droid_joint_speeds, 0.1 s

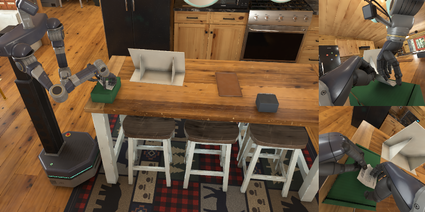R joints 26 67 -70 76 84 -79 -31, 488 -41 103, -11 -8 -99, 23 97 -11, 52, tips 14 14 125, 21 80 126, 4 80 126, -13 81 122, -28 83 109. L joints -70 18 7 84 -92 -95 101, 435 -14 130, 80 22 -56, -34 -60 -73, 0, tips 15 -50 122, 22 -54 126, 4 -47 125, -12 -43 119, -28 -49 109. Torso joints 656. Base. Camera 1077 -1553 1170, -11 77 -62, 99 13 -2

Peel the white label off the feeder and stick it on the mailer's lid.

[0.02, -0.18, -0.07, -0.09, -0.11, 0.12, -0.15, 0.46, 0.000, 0.000, 0.000, 0.000, 0.000, 0.000, 0.000, 0.000, 0.000, 0.000, 0.000, 0.000, 0.000, 0.000, 0.000, 0.01, 0.01, 0.01, -0.02, 0.01, 0.02, 0.00, 1.00, 0.000, 0.000, 0.000, 0.000, 0.000, 0.000, 0.000, 0.000, 0.000, 0.000, 0.000, 0.000, 0.000, 0.000, 0.000, -0.001, 0.000, 0.000, 0.00]
